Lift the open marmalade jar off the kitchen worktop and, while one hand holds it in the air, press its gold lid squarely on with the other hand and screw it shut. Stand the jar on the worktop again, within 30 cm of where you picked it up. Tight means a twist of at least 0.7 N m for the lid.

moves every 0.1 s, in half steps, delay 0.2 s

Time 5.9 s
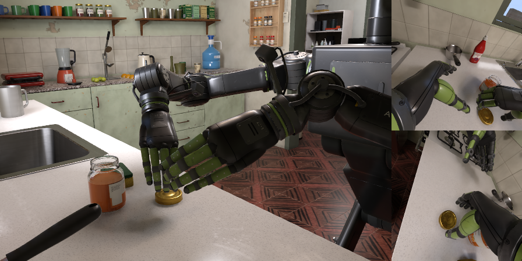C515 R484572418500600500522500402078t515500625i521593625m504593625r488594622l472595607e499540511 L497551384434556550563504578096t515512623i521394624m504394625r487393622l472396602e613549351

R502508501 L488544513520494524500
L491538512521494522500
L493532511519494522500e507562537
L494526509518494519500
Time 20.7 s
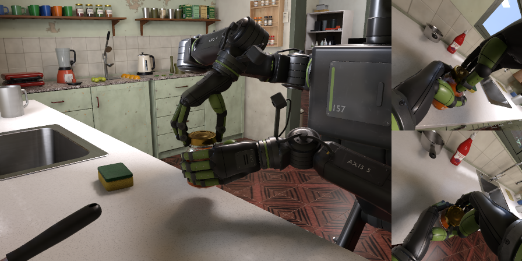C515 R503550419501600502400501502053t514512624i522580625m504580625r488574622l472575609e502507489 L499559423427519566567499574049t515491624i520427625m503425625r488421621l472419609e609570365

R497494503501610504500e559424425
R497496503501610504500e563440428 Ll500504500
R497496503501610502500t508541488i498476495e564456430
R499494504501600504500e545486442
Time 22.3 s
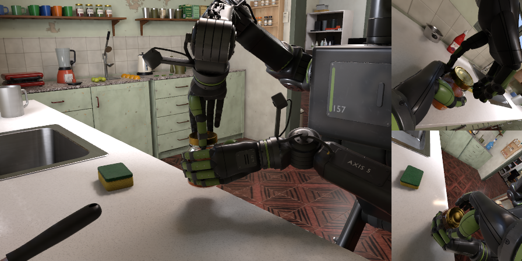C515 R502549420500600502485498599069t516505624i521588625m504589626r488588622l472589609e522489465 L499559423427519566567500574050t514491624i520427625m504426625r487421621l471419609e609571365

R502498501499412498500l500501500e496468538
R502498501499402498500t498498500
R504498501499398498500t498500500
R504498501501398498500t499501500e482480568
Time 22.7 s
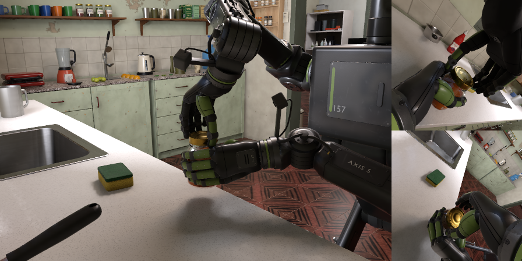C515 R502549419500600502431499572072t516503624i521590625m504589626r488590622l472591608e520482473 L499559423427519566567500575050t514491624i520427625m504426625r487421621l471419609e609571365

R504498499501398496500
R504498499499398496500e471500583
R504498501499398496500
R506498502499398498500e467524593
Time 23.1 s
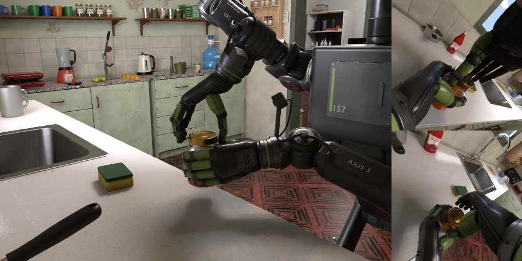C515 R502549419501600502400501503071t515504624i521590625m504589626r488590622l472592608e515480490 L499559423427519566567500574050t514491624i520427625m504426625r487421621l471419609e609570365

R506500502499398498500
R504498501499400496500
R504498501499404496500e475548570
R504498501499408496500
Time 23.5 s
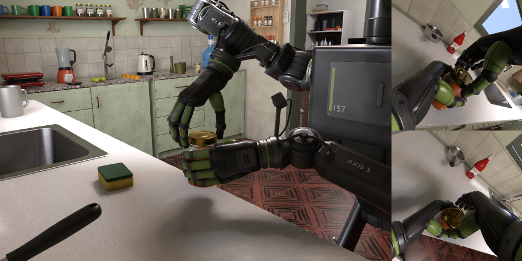C515 R503549419500600503426502433071t515504624i521590625m504589626r488590622l472592608e508487509 L499559423427519565567500575050t514491624i520427625m504426625r487421621l471419609e609570365

R504498501499414498500
R504500501499418498500t500503500i500497500m500498500r500497500l500498501e476564519
R504500501499422498500t500506500
R503500503501430498500t500503500i500497500r500498500
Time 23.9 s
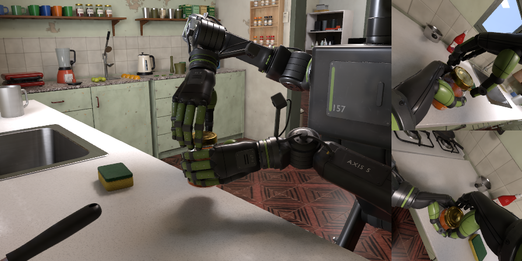C515 R503549419500600502483502402071t515504624i521591625m504589626r488590622l472591609e504499518 L499559423427519565567500575050t514491624i520427625m504426625r487421621l471419609e609571365

R504502501501454498500t500505500i500495500m500495500r500495500l500495500
R506504500t500505500i500495500m500495500
Ri500495500m500495500r500495500l500496500
Rt500499500i500495500m500495500r500495500l500495500
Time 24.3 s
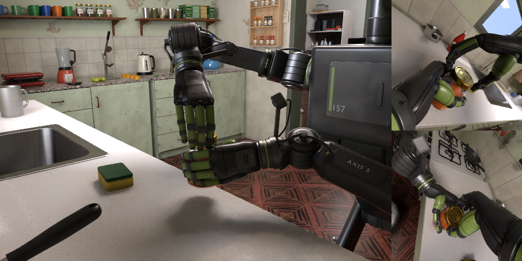C515 R503550419500600502517502401060t515509624i521584625m504584626r488584622l472585609e501505517 L499559423427519565567500575050t514491624i520427625m504426625r487421621l471419609e609571365

Ri500499500m500495500r500495500l500495500
Rt500503500i500499500m500499500r500494500l500495500
Rt501521498i500492499m500497499 Lt501466495i500521495l501503500
Rt502536493i500483498m500493498r500498500
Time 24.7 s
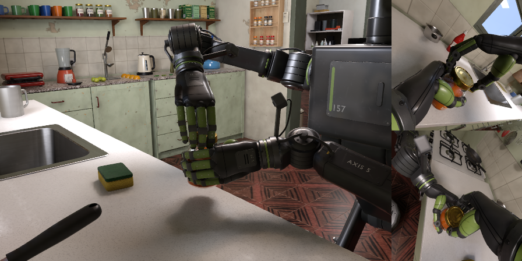C515 R503550419500600502517502401058t515508624i521582625m504580626r488578622l472580609e501505517 L499559423427519566567500574050t514491624i520427625m504426625r487421621l471419609e609571365

Rt503541489i500479496m501489497
R504498499500522500500t503539490
R502498499501552502500t503540489i499476496m501486497r500498500l500497500
R502498499501572502500t505540489
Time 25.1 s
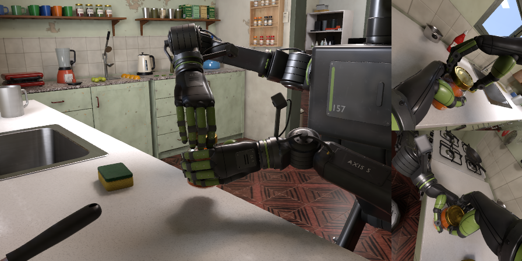C515 R503550420501600502511502401053t514513624i522581625m504581625r488576622l472578609e502505517 L499559423427519565567500575049t514491624i520427625m504426625r487421621l472419609e609570365

R502498499499580504500
R501498498501586504500e517450476
R499498498501594502500
R499498498501594502500
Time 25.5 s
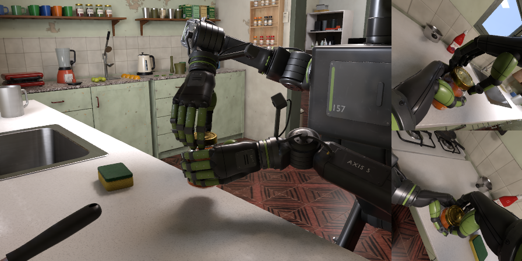C515 R503550420500600502455502411053t514513624i522581625m504580625r488574622l472576609e505495516 L499559423427519566567500574049t514491624i520427625m504426625r487421621l472419609e609570365

R498498499501578504500e517460443
R498498499501560504500 Lt502467496l500504501
R498498501501554502500t508541488
R498498501501550502500
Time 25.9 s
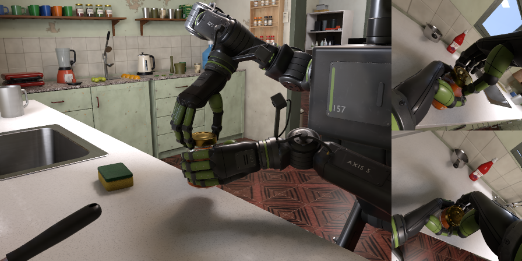C515 R503550419500600502414501449053t510513624i522580625m505580625r488574622l472576609e508487505 L499559423427519566567499574049t514491624i520427625m504426625r487421622l472419609e609570365

R498498501499532502500t515541489m499486497 Lt502467495l501502500
Rt518541489
Rt519542488
R499498504502504501500t520542488i496479495
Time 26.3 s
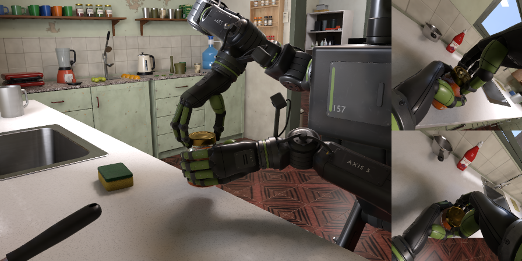C515 R503550419500600501405501469052t506513624i524579626m504580625r488574622l472576609e510485500 L499559423428519567568499573049t514490624i520427625m504426625r487421622l472418609e609570365

R499498502502506501500
R499498502502516501500t520542487
R498498501500526500500
R498498501500532500500t520543487m500487497e510490472
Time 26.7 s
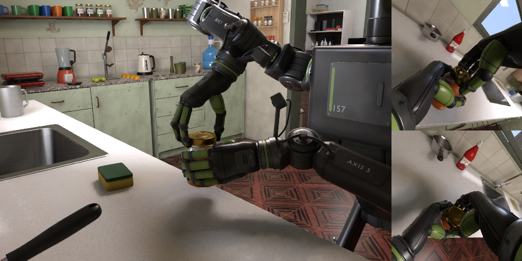C515 R503550419500600502404501472052t508512624i523579625m504580625r488574622l472576609e510485499 L499559424429519567568499573049t514490624i520427625m504426625r487421622l472418609e609570365

R498498499502530501500
R500498500502520501500t521543487
hold
hold
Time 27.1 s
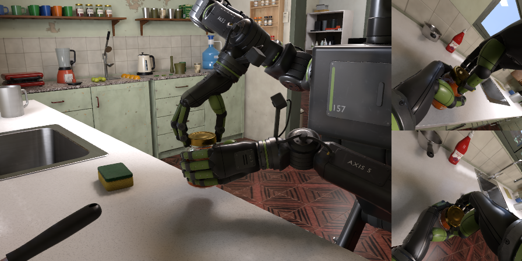C515 R503550419500600502401501486052t509512624i523579625m504579625r488574622l472576609e512483495 L499559423429519568569499573049t514490624i520427625m504426625r487421622l472418609e609569364

R499498502500508500500t515531494i497484497m499492498
Rt505509500i499495500m500497500
Rt500499500i500501500m500501500r500501500l500501500
Rt501497500i500504500m500504500r500504500l500504500
Rt502495500i500506500m500506500r500507500l500507500
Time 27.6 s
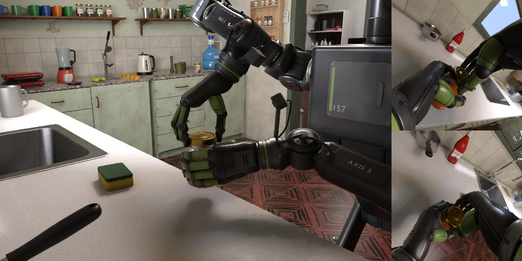C515 R502550419500600502401501487054t507511624i523579626m504579626r488574622l472576609e512483494 L499559423429519567569499573049t514490624i520427625m504426625r487421622l472418609e609570365

Rt506492500i499510500m500508500r500512500l501510500
R502496501t508495500i499505500m500504500
Rt507499501i499501500
R504494501t503497501i499505500m500506500r500508500l500508498 L502498499
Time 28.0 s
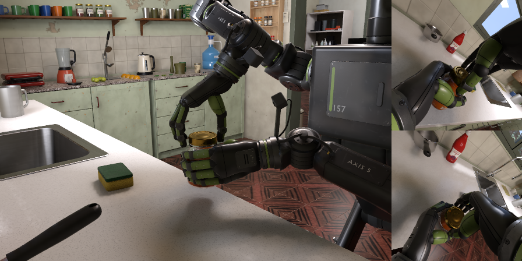C515 R502550419500600502401501489069t511503624i522588626m504586626r488584622l472585609e512483494 L499559423427519566567500574049t515490624i520427625m504426625r487421622l472418609e609570365

R504486501 L502502501t502467496l499503500
R504472501t501496500 L502508501
R500456506t500499500l500502499 L501516498498500499500
R498442514 L497522495496500501500r500507499l500504500
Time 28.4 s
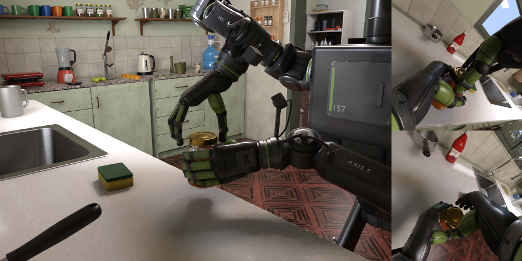C515 R502548419501600502401501490078t515500625i521593626m504592626r488593622l473594607e512482495 L499560423427519566567500574049t515491624i520427625m504426625r487421622l471419609e609571366

R495434528 L494524492496500501500
R492432537e511480544 L492520492496500499500
R492438537e511482542 L493516494496500499500l501504501
R494446531e508488533 L497510497
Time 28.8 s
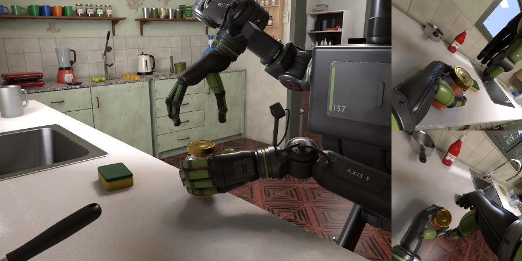C515 R501536423501600502401501490079t515500625i521593626m504593626r488594622l473593608e514478502 L498565422427520565567502574050t515491624i520427625m504426625r487422622l471420609e610574367

R496460524e504492524 L501506498
R500474516 L502502499m501512496l501502500
R502486507
hold
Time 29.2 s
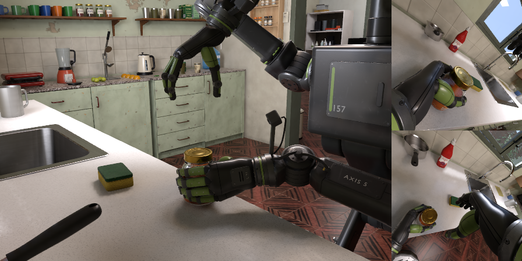C515 R499526430501600502401501490079t515500625i521593626m504593626r488594622l473593608e515476508 L497568421427521565567503574050t516491624i520427625m504426625r487422622l471420609e611574368

hold
hold
hold
R502498501 Lt499466495
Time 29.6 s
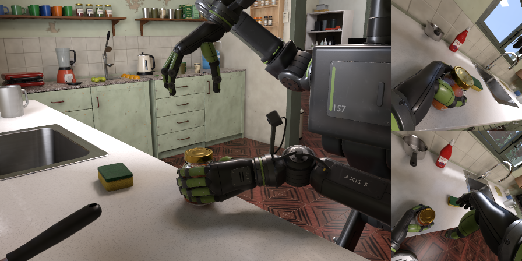C515 R499525430501600502401501490079t515500625i521593626m504593626r488594622l473593608e516476508 L497568421427521565567503574050t516491624i520427625m504426625r487422622l472420609e611574367

R500498500
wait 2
Lt499468496i500520495
L502502501t499485499i500510498m500506498r500503499l500501500
Lt500501500i500500501m500499500r500499500l500499500
Lt500502500i500498500m500497500r500497500l500498500
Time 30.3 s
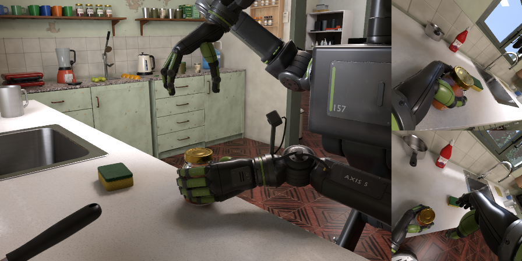C515 R499525430501600502401501490079t515500625i521593626m504593626r488594622l473593608e515476508 L497568421427521565567503574050t516492624i521427625m504426625r487422621l472419609e611574367

Lt500502500i500496500m500495500r500495500l500496500
Lt499509500i500483499m500485500r500489500l500488499
Lt499513500i500474499m500479500r500484500l500485497
Lt499514500i500481500m500484501r500487500
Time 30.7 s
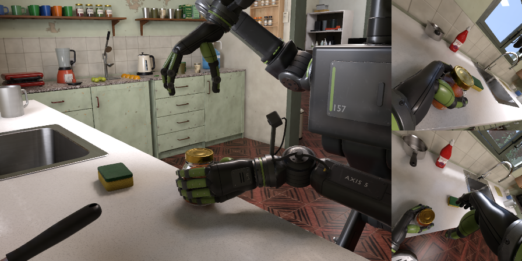C515 R499525430501600502401501490079t515500625i521593626m504593626r488594622l473593608e515476508 L497569421427522565567502575063t516497624i521420625m504419625r487416622l472413609e611574368

Lt499504500i500494500m500492500
Lt500496501
L502496501499500502500t500493501
hold
